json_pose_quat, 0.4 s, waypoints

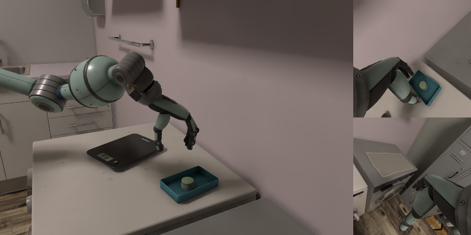R 508 22 275, 0 0 -100, 100 0 0, 96, tips 15 -12 123, 21 106 124, 4 106 125, -13 107 122. L 651 583 135, -1 1 -100, -58 -82 -1, 60, tips 14 -9 124, 21 -84 126, 4 -84 125, -12 -85 122. Camera 1041 118 429, -60 72 -34, 77 64 1
{"right": {"position": [0.508, 0.022, 0.275], "rotation": [0.001, 0.707, 0.707, -0.001], "gripper": 0.096, "thumb": [0.015, -0.012, 0.123], "index": [0.021, 0.106, 0.124], "middle": [0.004, 0.106, 0.125], "ring": [-0.013, 0.107, 0.122]}, "left": {"position": [0.651, 0.583, 0.135], "rotation": [0.005, -0.953, 0.304, 0.006], "gripper": 0.060, "thumb": [0.014, -0.009, 0.124], "index": [0.021, -0.084, 0.126], "middle": [0.004, -0.084, 0.125], "ring": [-0.012, -0.085, 0.122]}}

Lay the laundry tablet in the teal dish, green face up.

{"left": {"position": [0.645, 0.574, 0.144], "rotation": [0.002, -0.953, 0.304, 0.008], "thumb": [0.015, -0.009, 0.124]}}
